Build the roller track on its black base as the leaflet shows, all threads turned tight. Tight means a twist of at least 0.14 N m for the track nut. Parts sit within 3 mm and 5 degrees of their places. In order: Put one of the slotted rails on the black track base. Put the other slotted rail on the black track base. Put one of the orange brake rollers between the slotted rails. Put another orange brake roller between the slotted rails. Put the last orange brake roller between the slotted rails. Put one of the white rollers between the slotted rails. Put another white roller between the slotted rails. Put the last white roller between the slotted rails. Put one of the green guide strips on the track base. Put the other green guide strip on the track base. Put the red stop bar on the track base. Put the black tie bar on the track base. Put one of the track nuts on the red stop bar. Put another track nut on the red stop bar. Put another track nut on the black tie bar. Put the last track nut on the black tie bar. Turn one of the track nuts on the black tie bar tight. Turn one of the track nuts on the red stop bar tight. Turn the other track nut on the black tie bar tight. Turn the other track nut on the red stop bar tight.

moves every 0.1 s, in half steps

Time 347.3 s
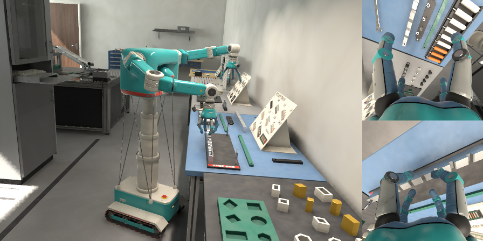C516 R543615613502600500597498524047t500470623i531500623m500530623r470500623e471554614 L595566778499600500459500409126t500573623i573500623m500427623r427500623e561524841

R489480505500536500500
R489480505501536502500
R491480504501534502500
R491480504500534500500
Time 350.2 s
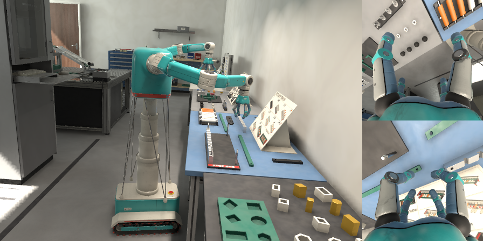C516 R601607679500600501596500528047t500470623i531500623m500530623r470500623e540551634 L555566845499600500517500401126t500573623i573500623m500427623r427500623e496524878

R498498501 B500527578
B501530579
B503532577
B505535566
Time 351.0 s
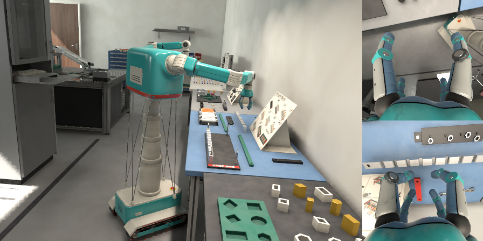C516 R618607741500600501577500564047t500470623i531500623m500530623r470500623e581551675 L510565874499600500556500417126t500573623i573500623m500427623r427500623e441524880

R496496501 L498498501 B504546522
B503547515
B503548510
R499496496 B502549502
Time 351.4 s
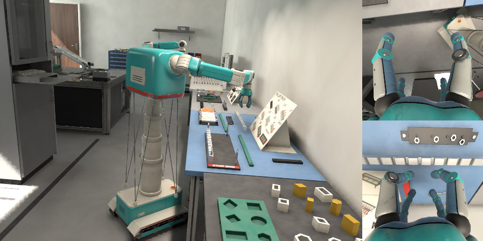C516 R619607749500600500573500568047t500470623i531500623m500530623r470500623e587551684 L504566877499600500560500420126t500573623i573500623m500427623r427500623e433524878

L499496498
hold
hold
hold
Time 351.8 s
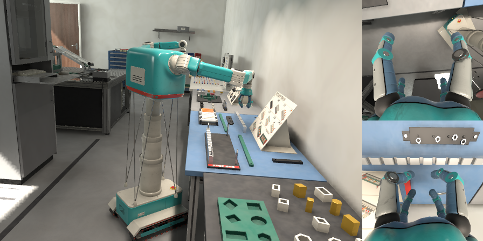C516 R619607747500600500574500567047t500470623i531500623m500530623r470500623e587551683 L506566876499600500559500419126t500573623i573500623m500427623r427500623e434524879

hold
hold
hold
hold
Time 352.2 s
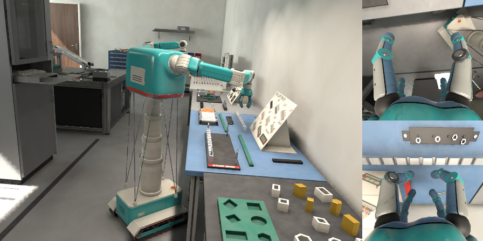C516 R619607747500600500574500567047t500470623i531500623m500530623r470500623e587551683 L506566876499600500559500419126t500573623i573500623m500427623r427500623e434524879

hold
R488510497 B500500500
R476524495
R470528497
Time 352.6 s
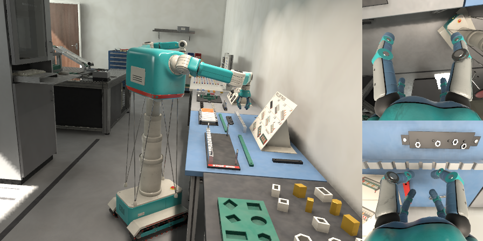C516 R616611747500600500573500568047t500470623i531500623m500530623r470500623e586553682 L505566876499600500559500419126t500573623i573500623m500427623r427500623e433524878

R476522490500502500500
R485514493500502500500 L503498498
hold
hold
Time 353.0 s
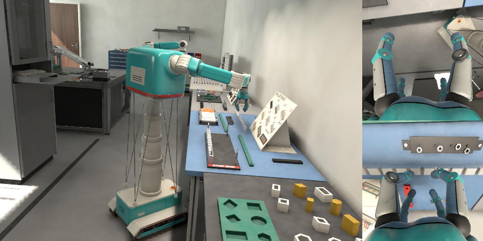C516 R614614746500600500574500567047t500470623i531500623m500530623r470500623e586555680 L506566876499600500559500419126t500573623i573500623m500427623r427500623e434524878

hold
hold
hold
hold
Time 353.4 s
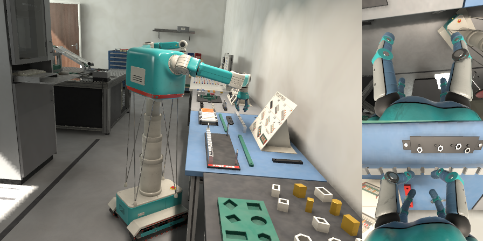C516 R614614746500600500574500567047t500470623i531500623m500530623r470500623e586555680 L506566876499600500559500419126t500573623i573500623m500427623r427500623e434524879

R500496500 L496496498
hold
R500498503 L497496500
R498498501 L497498500
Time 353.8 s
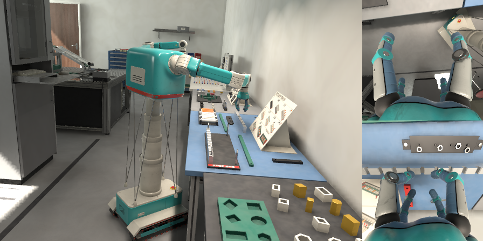C516 R614614746500600500574500567047t500470623i531500623m500530623r470500623e586555680 L506566876499600500559500419126t500573623i573500623m500427623r427500623e434524879

hold
R497504500
R497518500
R497536500
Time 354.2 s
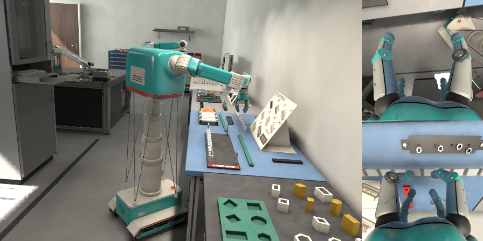C516 R614617746500600500574500567047t500470623i531500623m500530623r470500623e586556681 L506566876499600500559500419126t500573623i573500623m500427623r427500623e434524879

R497550500
R497552500
R496546498
R497536500
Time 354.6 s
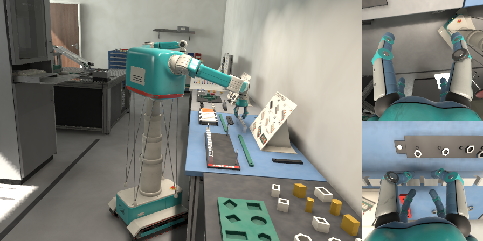C516 R614628747499600500574500567047t500470623i531500623m500530623r470500623e584561682 L506566876499600500559500419126t500573623i573500623m500427623r427500623e434524879

R499528498
R499520498
hold
hold
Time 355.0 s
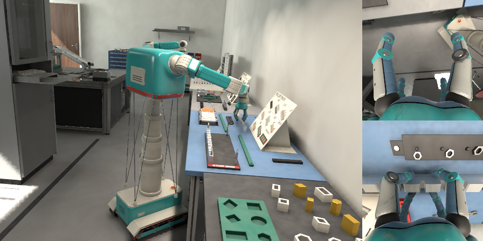C516 R614632746499600500574500567047t500470623i531500623m500530623r470500623e584563683 L506566876499600500559500419126t500573623i573500623m500427623r427500623e434524879

Rt500504500i496500500m500497500r504500500
Rt500512500i488500500m500489500r512500500
Rr512500500
Rt500503499i495500499m500496499r505500498
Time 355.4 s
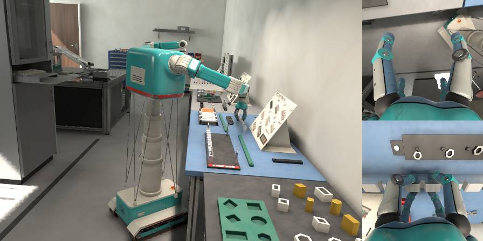C516 R614631746500600500574500567030t500479624i522500623m500523623r478500624e584563683 L506566876499600500559500419126t500573623i573500623m500427623r427500623e434524879

Rt500512494i483500492m500483492r519500491
Rt500521488i472500482m500471483r530500481
Rt500524485i467500477m500467478r534500476
Rt500524484i467500476m500467477r534500475
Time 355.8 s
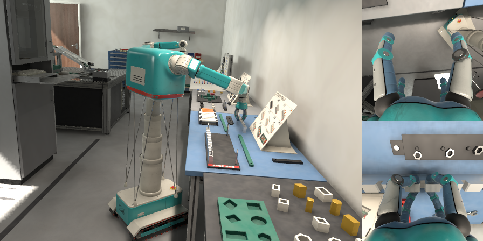C516 R614632746500600500574500567025t500481622i519500622m500520621r480500622e584563683 L506566876499600500559500419126t500573623i573500623m500427623r427500623e434524879

hold
Rm500466476r535500474
Rt500524484i465500474m500465475r536500473
Rt500525483i465500473m500464473r537500471
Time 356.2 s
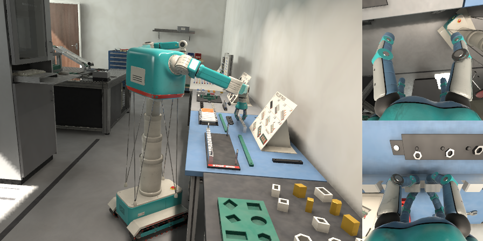C516 R614632746500600500574500567025t500482621i519500622m500520621r480500622e584563683 L506566876499600500559500419126t500573623i573500623m500427623r427500623e434524879

Ri464500472
R497494500m500464472
hold
hold
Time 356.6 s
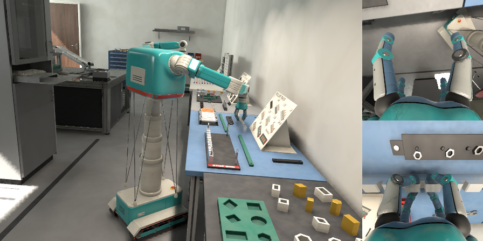C516 R614632746500600500574500567025t500482621i519500622m500520621r480500622e584563682 L506566876499600500559500419126t500573623i573500623m500427623r427500623e434524879

R496472498
R495450494
R492432469
R481430437
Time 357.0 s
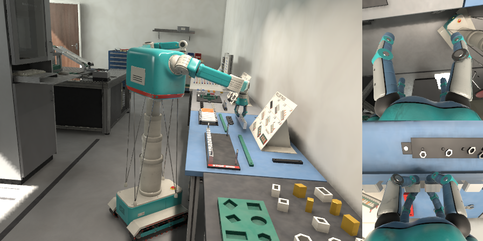C516 R612623742500600500574500567025t500482621i519500622m500520621r480500622e584560678 L506566876499600500559500419126t500573623i573500623m500427623r427500623e434524879

R476446409e490456405
R473464398e480458398
R471474392e472458401
R471474395e466454406
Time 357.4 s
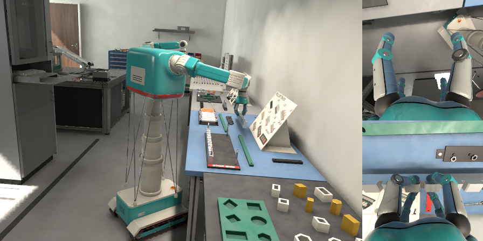C516 R606617720499600500574500567025t500482621i519500622m500520621r480500622e580551657 L506566876499600500559500419126t500573623i573500623m500427623r427500623e434524879

R469474394e460444411
R469474394e454436417
R469472394500500497500e449424423 Le500502500
R471474395e443416432
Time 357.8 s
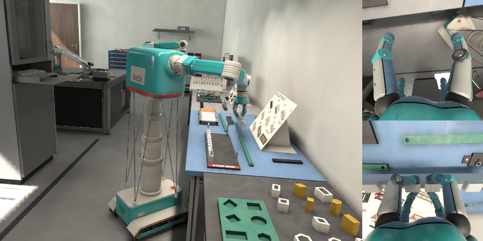C516 R600613698500600501574499567025t500482621i519500622m500520621r480500622e570538639 L506566876499600500559500419126t500573623i573500623m500427623r427500623e434524879

R471474395e439406448
R471472395e438400463
R469474394
R471470392
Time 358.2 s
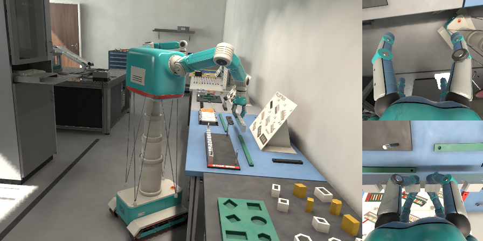C516 R594609675500600501575499567025t500482621i519500622m500520621r480500622e557517630 L506566876499600500559500419126t500573623i573500623m500427623r427500623e434524879

R468474392
R469474394500498500500
R469474394
R469474394
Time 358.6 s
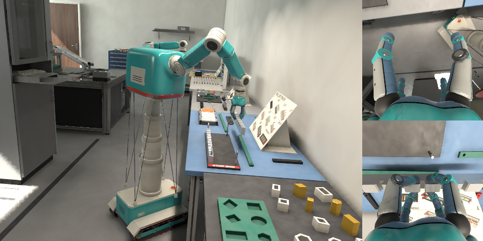C516 R587605653500600502574499567025t500482621i519500622m500520621r480500622e545500630 L506566876499600500559500419126t500573623i573500623m500427623r427500623e434524879

R469474394497500500500
R469472394
R468472395
R468474395
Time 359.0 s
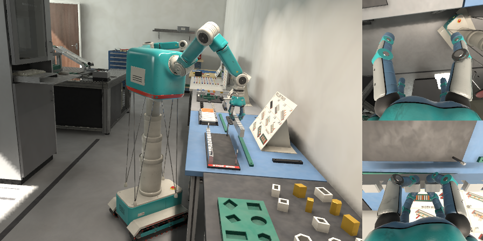C516 R581601630501600501575499566025t500482621i519500622m500520621r480500622e535493630 L506566876499600500559500419126t500573623i573500623m500427623r427500623e434524879

R470478398498498501500
R473482406
R477498428
R485518452
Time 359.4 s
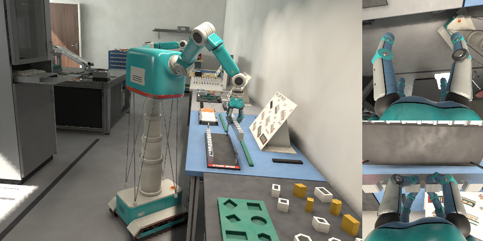C516 R576601612501600501574499567025t500482621i519500622m500520621r480500622e530493627 L506566876499600500559500419126t500573623i573500623m500427623r427500623e434524879

R492530476
R496528491
R497514500
hold
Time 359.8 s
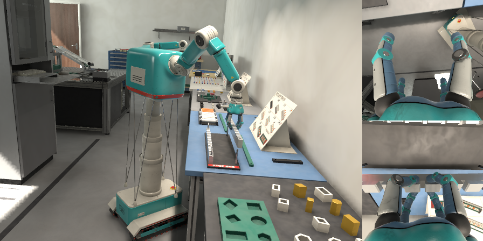C516 R576607610500600501574499567025t500482621i519500622m500520621r480500622e533497626 L506566876499600500559500419126t500573623i573500623m500427623r427500623e434524879

hold
hold
hold
hold
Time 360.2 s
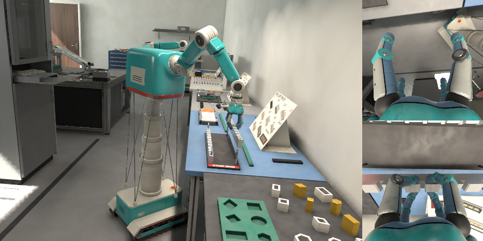C516 R576607610500600501574499567025t500482621i519500622m500520621r480500622e533497626 L506566876499600500559500419126t500573623i573500623m500427623r427500623e434524879

R498494501
Rt500524485
hold
hold
